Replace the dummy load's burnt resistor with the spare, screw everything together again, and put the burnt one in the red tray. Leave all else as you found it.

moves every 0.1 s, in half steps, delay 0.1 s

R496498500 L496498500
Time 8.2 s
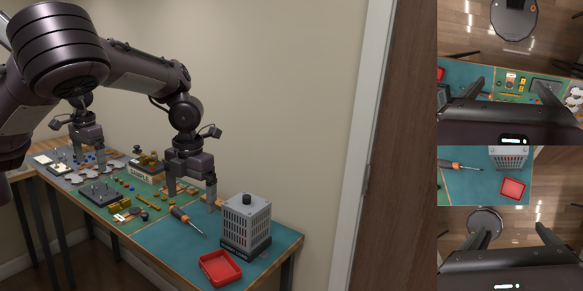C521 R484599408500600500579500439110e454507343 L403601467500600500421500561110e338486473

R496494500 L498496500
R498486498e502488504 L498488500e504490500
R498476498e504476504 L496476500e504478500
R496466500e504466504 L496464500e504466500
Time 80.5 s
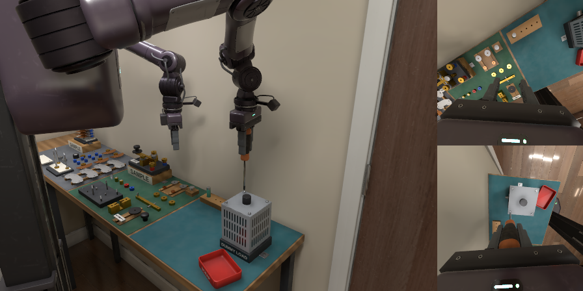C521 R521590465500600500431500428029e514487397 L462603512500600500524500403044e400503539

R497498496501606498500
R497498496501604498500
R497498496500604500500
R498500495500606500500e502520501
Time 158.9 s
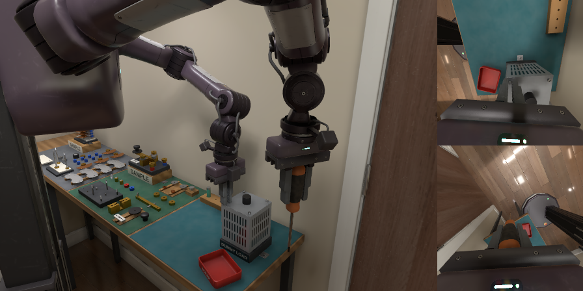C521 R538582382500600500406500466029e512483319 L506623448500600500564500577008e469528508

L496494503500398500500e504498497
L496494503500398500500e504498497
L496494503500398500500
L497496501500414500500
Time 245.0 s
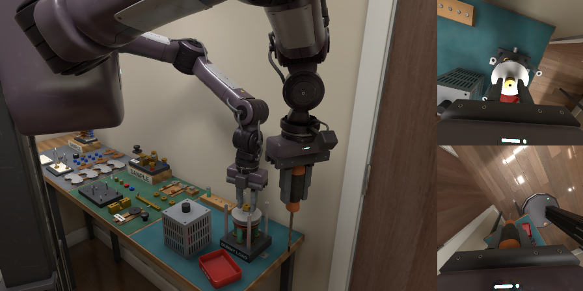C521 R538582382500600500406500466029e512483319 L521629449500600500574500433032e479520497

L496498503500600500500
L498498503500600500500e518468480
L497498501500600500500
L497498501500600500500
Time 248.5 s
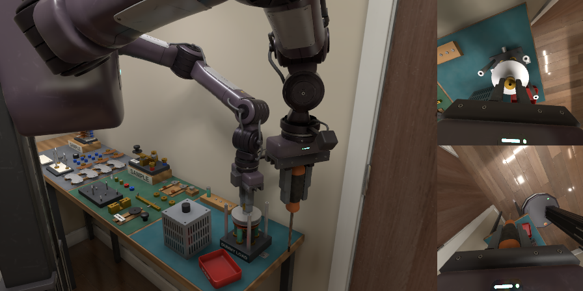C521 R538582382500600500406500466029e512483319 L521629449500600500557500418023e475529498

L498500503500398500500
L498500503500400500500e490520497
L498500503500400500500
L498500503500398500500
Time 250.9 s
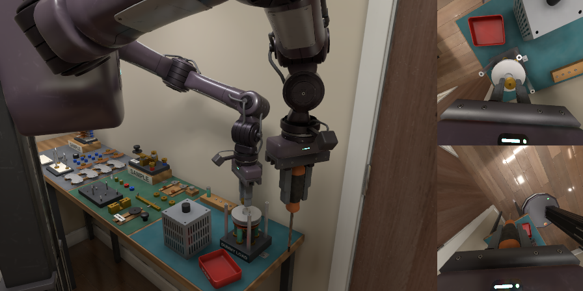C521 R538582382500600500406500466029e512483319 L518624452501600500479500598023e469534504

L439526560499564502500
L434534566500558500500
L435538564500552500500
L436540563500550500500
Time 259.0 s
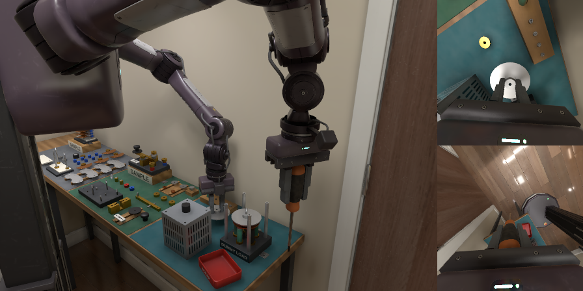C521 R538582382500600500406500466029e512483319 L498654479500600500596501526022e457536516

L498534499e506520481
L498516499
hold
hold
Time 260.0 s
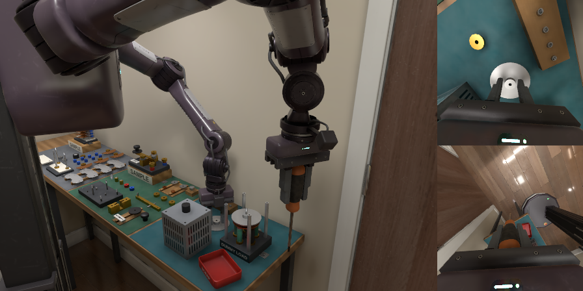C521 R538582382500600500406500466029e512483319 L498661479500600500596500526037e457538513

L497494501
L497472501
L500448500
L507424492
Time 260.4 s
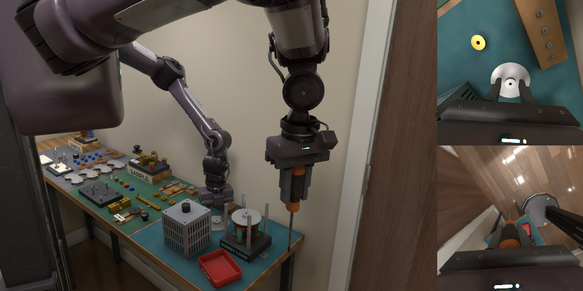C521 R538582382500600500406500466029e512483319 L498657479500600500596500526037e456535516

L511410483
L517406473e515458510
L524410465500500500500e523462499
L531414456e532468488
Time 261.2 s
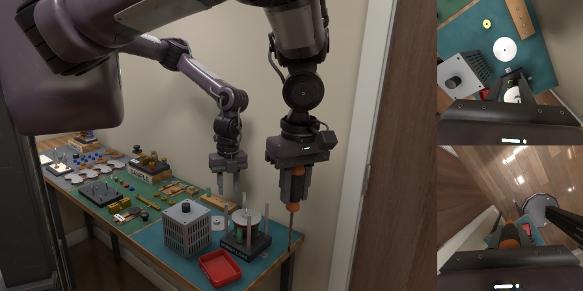C521 R538582382500600500406500466029e512483319 L511621463500600500596500526037e468521513

L543478439
L535512453
L525538468
L510546485
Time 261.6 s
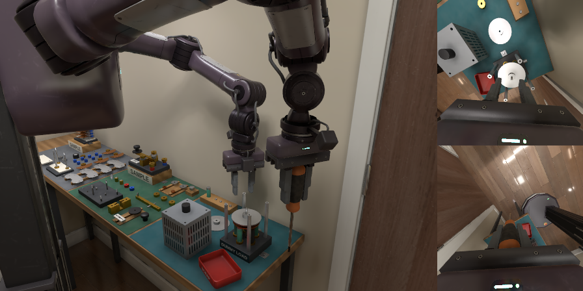C521 R538582382500600500406500466029e512483319 L520619451500600500596500527037e475523501

L500538496
L497522501
hold
hold
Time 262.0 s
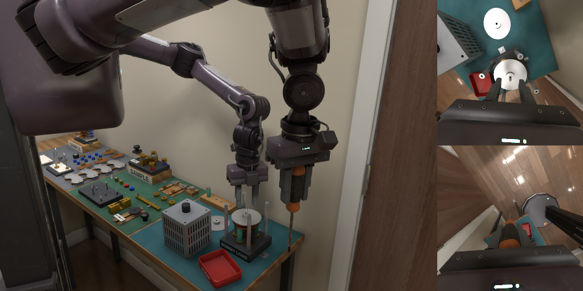C521 R538582382500600500406500466029e512483319 L521626450500600500596500527037e476526499

hold
hold
hold
L497520501
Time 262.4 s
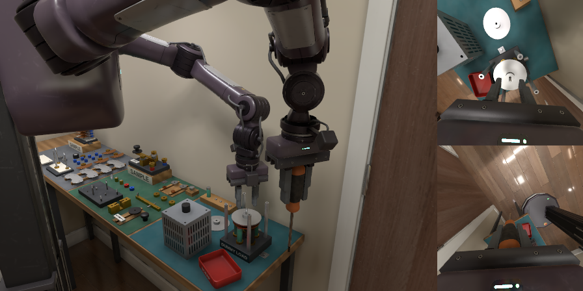C521 R538582382500600500406500466029e512483319 L521626449500600500596500526037e476526499

L497540501
L496540500
L497530501
L496516503
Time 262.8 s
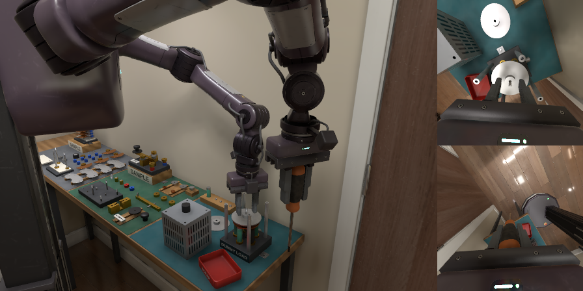C521 R538582382500600500406500466029e512483319 L521634449500600500596500527037e475530496

hold
hold
L497498501500500500463
hold
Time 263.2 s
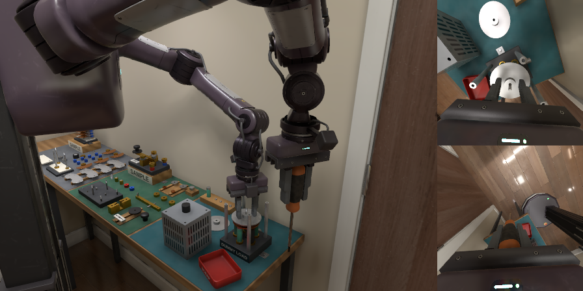C521 R538582382500600500406500466029e512483319 L521635449500600500596500526037e475530496

hold
hold
hold
hold
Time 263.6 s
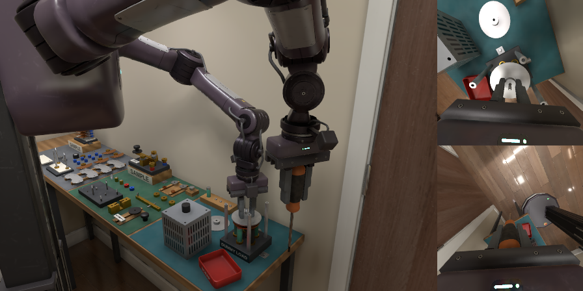C521 R538582382500600500406500466029e512483319 L521635449500600500596500526022e475530496

L497494501
L497474501
L496450503
L496434503
L492430507e502464522
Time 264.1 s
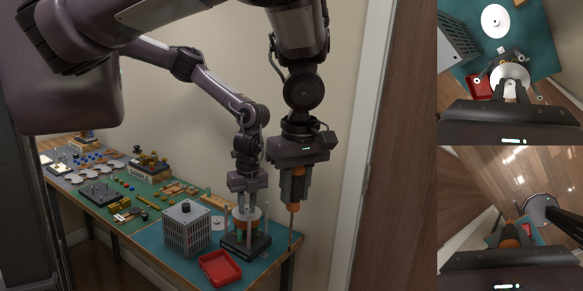C521 R538582382500600500406500466029e512483319 L521628449500600500596500527022e475526499

L478442522e492464535
L464462544
L448486565
L439506576
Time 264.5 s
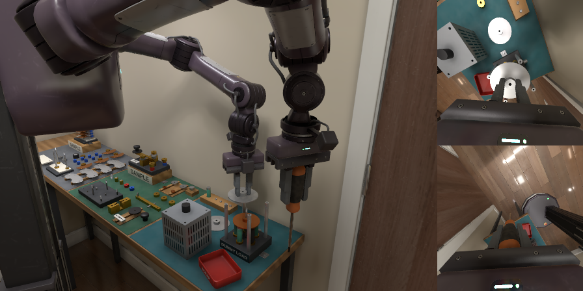C521 R538582382500600501406500466029e512483319 L516617456500600500596500526022e470520511

L439530576
L445550570
L455568557
L464582544
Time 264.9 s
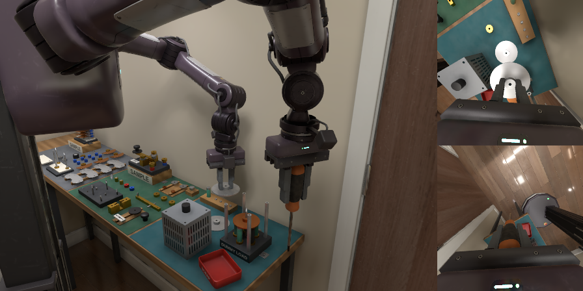C521 R538581382500600500406500466029e512483319 L503626472500600500596500526022e458524521

L474592531e486534497
L480594523e497536485
L489586512e501540478
L493576505e506538473
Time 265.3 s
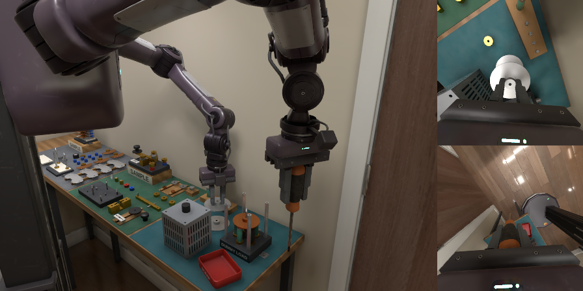C521 R538581382500600500406500466029e512483319 L498646479499600500596501526022e456532519

L496556503
L498534499
L498514499
L497502501
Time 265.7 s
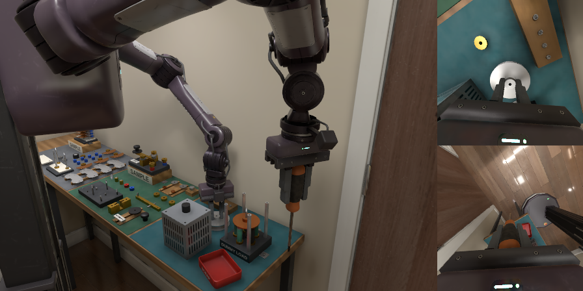C521 R538582382500600500406500466029e512483319 L498658479500600500596500526022e457537515

hold
hold
L497498501500500500515
hold
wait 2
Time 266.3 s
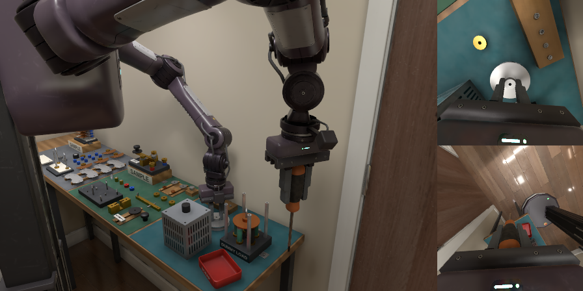C521 R538582382500600500406500466029e512483319 L498658479500600500596500526022e456537515

hold
L498500499
L498496499
L498474499
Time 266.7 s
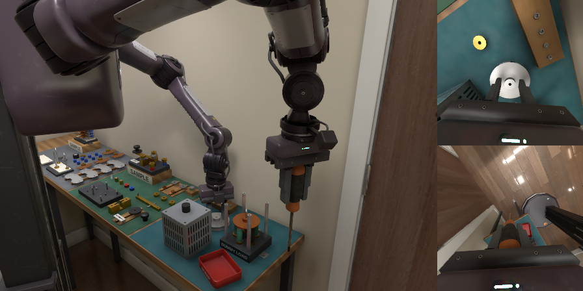C521 R538582382500600500406500466029e512483319 L498658479500600500596500526037e457537515

L498448499
L500426496
L504410493
L512404482e510456515
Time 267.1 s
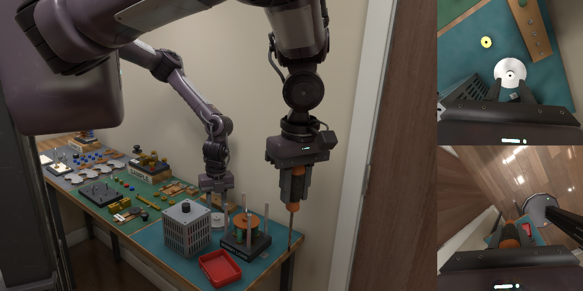C521 R538582382500600500406500466029e512483319 L499642478500600500596500526037e455529521

L521408470e522460501
L531420456500500500500e534472484
L542434441e547480469
L549456431
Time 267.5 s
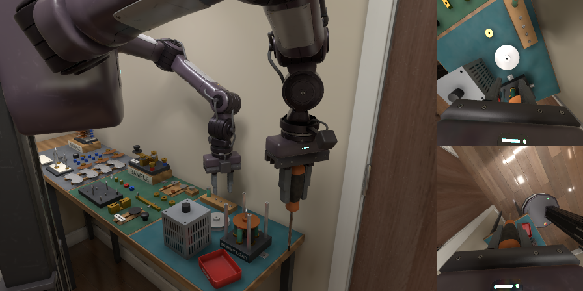C521 R538582382500600500406500466029e512483319 L506624469500600500596500527037e461522519

L557474426
L554494427
L549510433
L531522453
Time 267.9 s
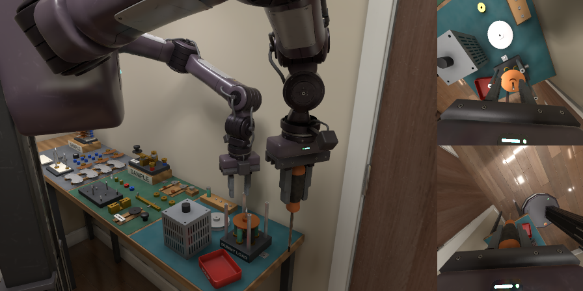C521 R538582382500600500406500466029e512483319 L518623453500600500596500527037e473524504

L515526476
L504516493
hold
hold
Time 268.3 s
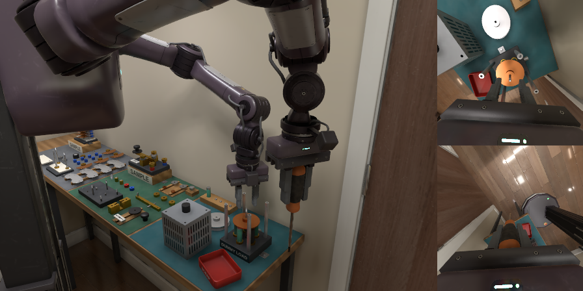C521 R538582382500600500406500466029e512483319 L521626449500600500596500526037e475526499

hold
L497516501
L497534501
L497542501
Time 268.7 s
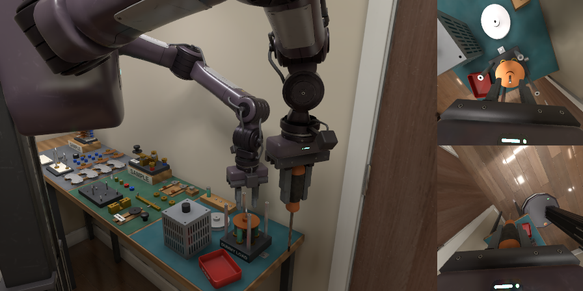C521 R538582382500600500406500466029e512483319 L521630449500600500596500526037e475528498

L497540501
L497532501
L497522501
L497512501
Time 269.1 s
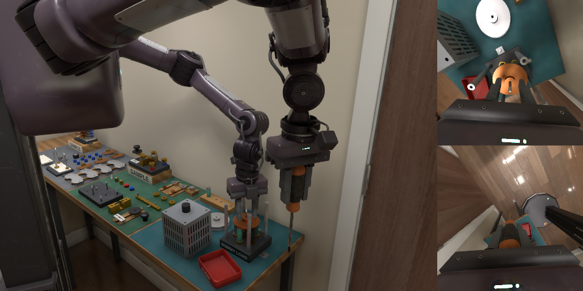C521 R538582382500600500406500466029e512483319 L521638449500600500596500526037e475532495

hold
hold
L496498503500500500463
hold
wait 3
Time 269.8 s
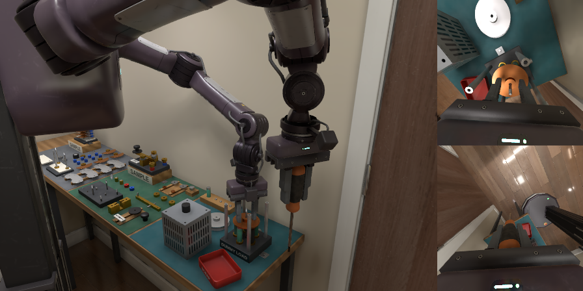C521 R538582382500600500406500466029e512483319 L521638449500600500596500526037e475532495

hold
L497498501
hold
L497494501
L497474501e504484505
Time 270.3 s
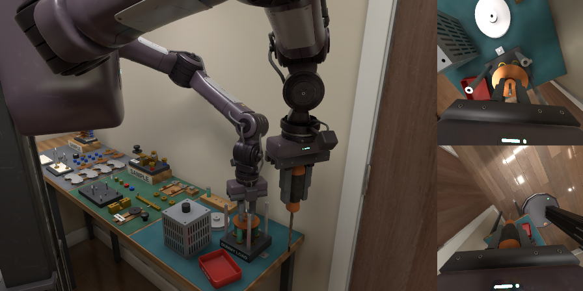C521 R538582382500600500406500466029e512483319 L521638449500600500596500526023e475532495

L497452501e507472513
L497434501
L494426503
L483436518
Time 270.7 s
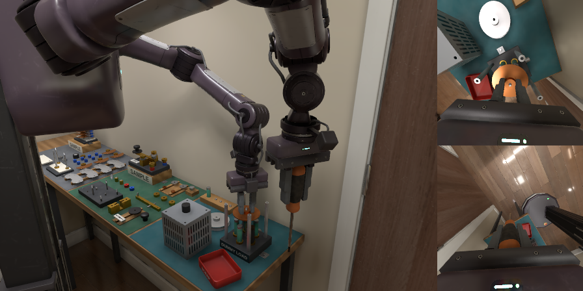C521 R538582382500600500406500466029e512483319 L521627449500600500596500526023e475525500

L471454536
L455474557
L441492573
L438514578
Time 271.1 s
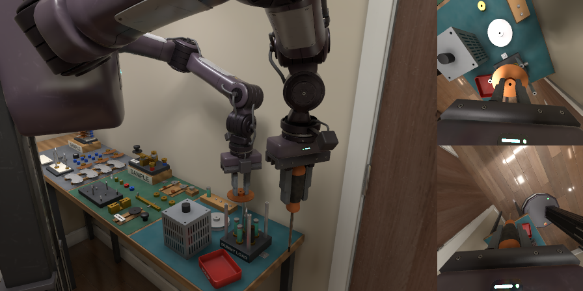C521 R538582382500600501406500466029e512483319 L514619459500600500596500526023e467522513

L441534573e447502551
L450554561e456510535
L458572550e464522519
L471584536e477532504
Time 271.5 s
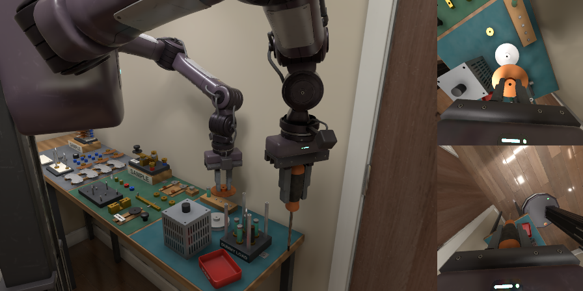C521 R538581382500600500406500466029e512483319 L502629474500600500596500526023e456524522

L479588525e491536491
L488582514e502538480
L492570507e505534478
L495552502e507526479
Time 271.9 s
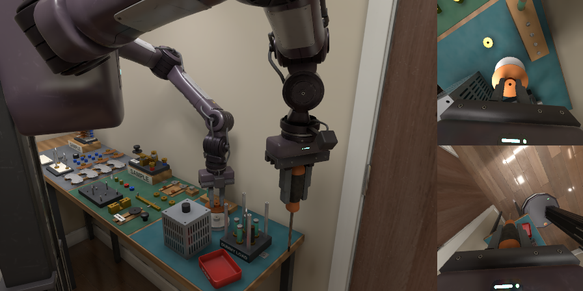C521 R538582382500600500406500466029e512483319 L498648479500600500596500526023e455533519

L497532501
L498514499
hold
hold
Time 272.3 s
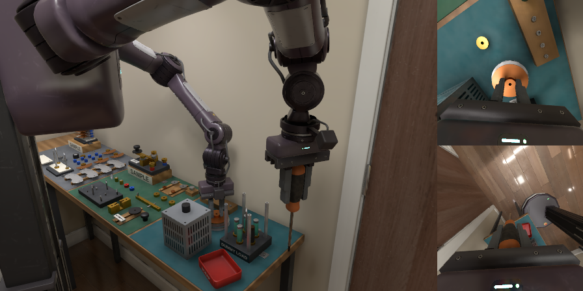C521 R538582382500600500406500466029e512483319 L498654479500600500596500526023e456535517

hold
hold
L497500501500500500514
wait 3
L500498500
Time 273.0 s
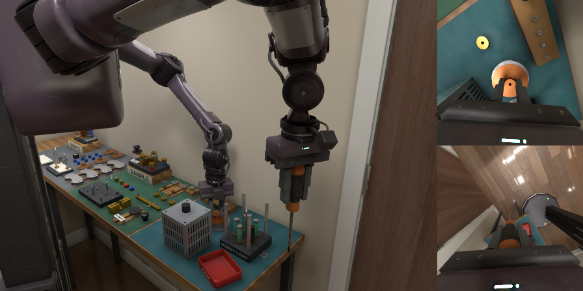C521 R538582382500600500406500466029e512483319 L498655479500600500596500526037e456535517

hold
L498484499499500497490
L497460501
L499434497500498500500
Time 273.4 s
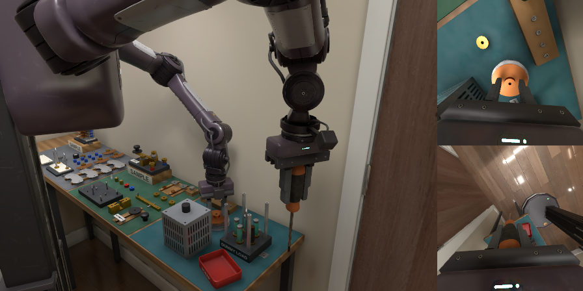C521 R538582382500600500406500466029e512483319 L498652479501600500596499526037e455533519

L505414491
L514406478500496500500
L525408463500492500500e528464495
L536422447501490503500
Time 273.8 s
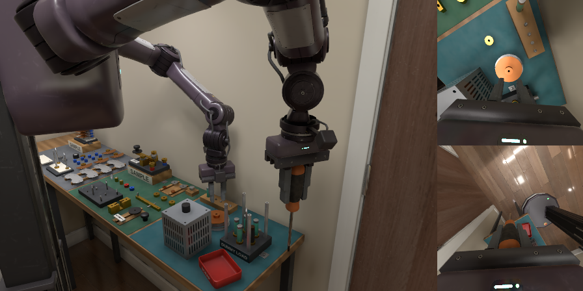C521 R538581382500600500406500466029e512483319 L501633476501600500596499529027e456525522

L547440432501488503500
L552458423500484500500
L556474419500484500500
L556488419500484500500
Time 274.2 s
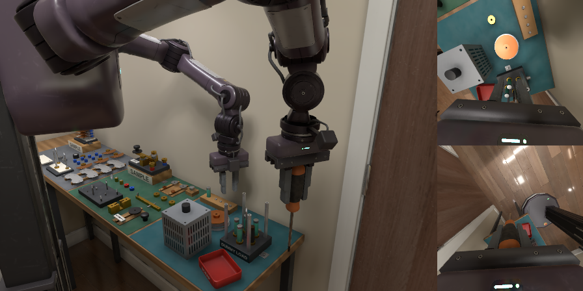C521 R538582382500600500406500466029e512483319 L512621460500600500592500539027e469524510

L554498423500484500500
L545506436500488500500
L529516456500492500500
L514534478499494497500
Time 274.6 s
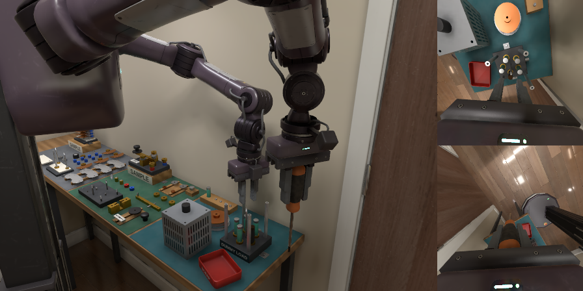C521 R538582382500600500406500466029e512483319 L523622444499600500588500548027e478527494

L503556495499498497500
L499562502e501522473
L497552501
L497534501
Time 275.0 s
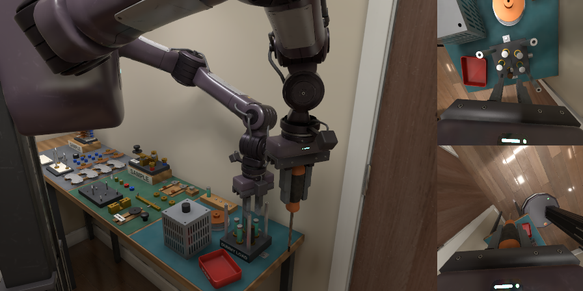C521 R538582382500600500406500466029e512483319 L525634443500600500587500550027e478532489

hold
hold
hold
L498498503
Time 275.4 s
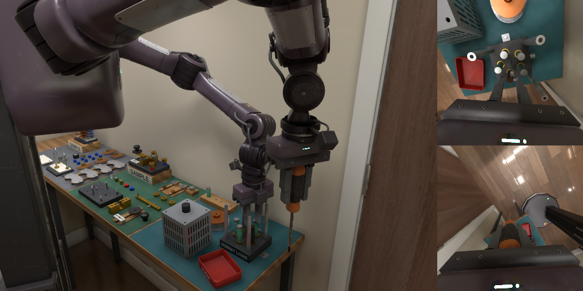C521 R538582382500600500406500466029e512483319 L525637442500600500587500550027e477533489

L498506503
L497520501
L496526500
L496522500
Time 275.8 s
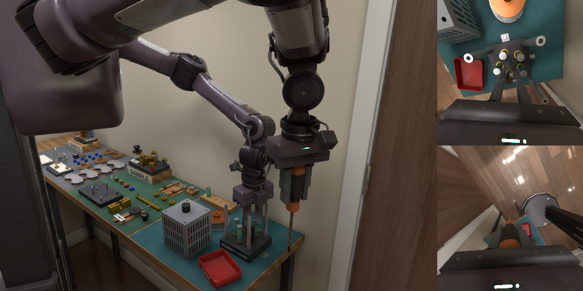C521 R538582382500600500406500466029e512483319 L525640443500600500587500550027e477535487

L497514501
hold
hold
L496498503500500500473
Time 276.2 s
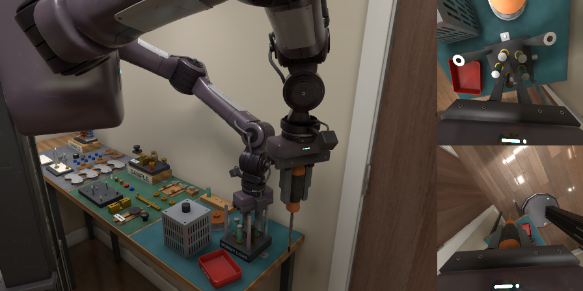C521 R538582382500600500406500466029e512483319 L525643443500600500587500550027e477536486

hold
hold
hold
hold
hold
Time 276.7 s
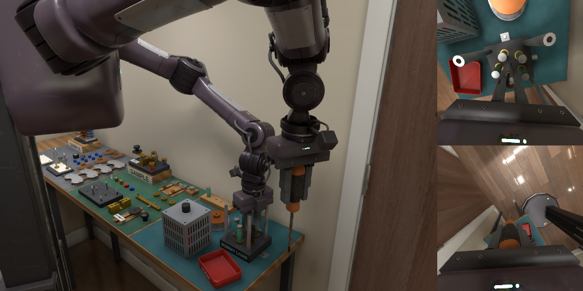C521 R538582382500600500406500466029e512483319 L525643443500600500587500550015e477536486

L497496501
L497476501
L497452501
L497428501
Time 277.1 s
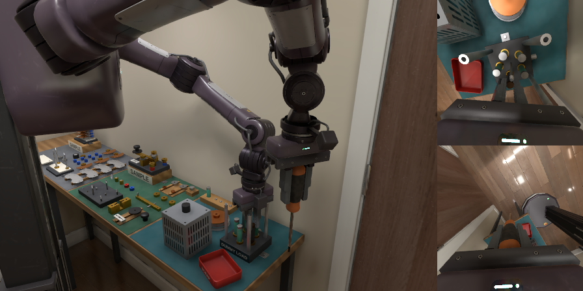C521 R538582382500600500406500466029e512483319 L525638442500600500587500550015e477534488

L496414503
L496410503
L494414506e511448522
L484434521e507444529
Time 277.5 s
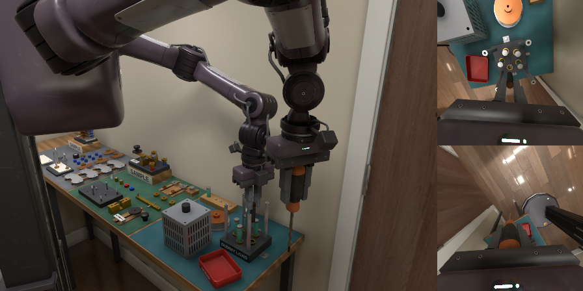C521 R538582382500600500406500466029e512483319 L525619443501600500587499550015e478524495

L472460537e491464541
L460486556
L451506571
L446524580
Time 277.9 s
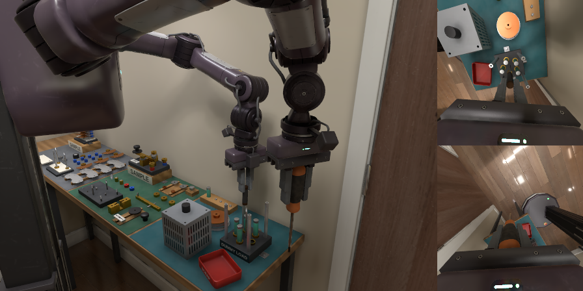C521 R538582382500600500406500466029e512483319 L517614455501600500587499550015e472519508

L447534578
L449540575
L449544572
L451546571
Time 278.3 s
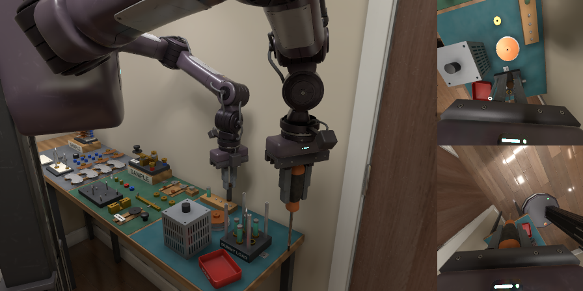C521 R538582382500600500406500466029e512483319 L506623472500600500587500550015e460522520

L452548570
L452554570
L453556568
L456556567
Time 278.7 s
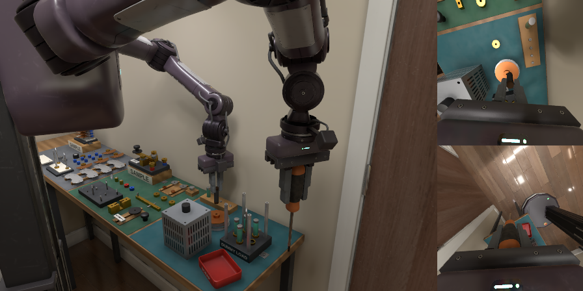C521 R538582382500600500406500466029e512483319 L496635487500600500587500550015e448525527

L460556560
L469552544
L480544528
L490532513
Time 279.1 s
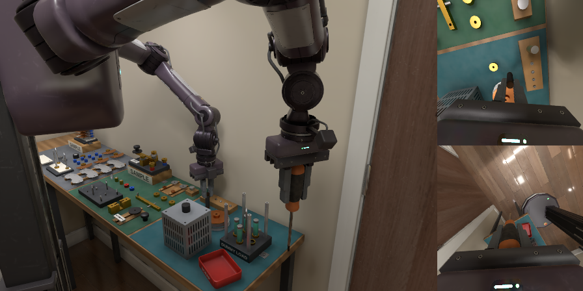C521 R538581382500600500406500466029e512483319 L489647498500600500587500550015e442528529

L495522502
L498510499
hold
hold
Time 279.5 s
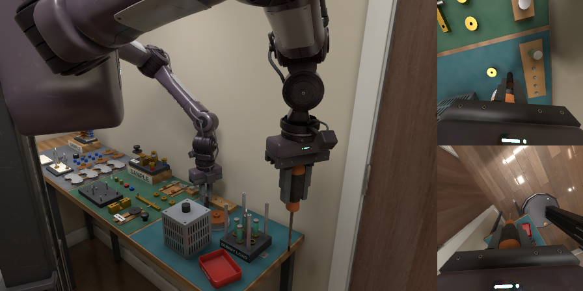C521 R538582382500600500406500466029e512483319 L489650498500600500587500550015e442529528

hold
L497500501500500500512
hold
hold
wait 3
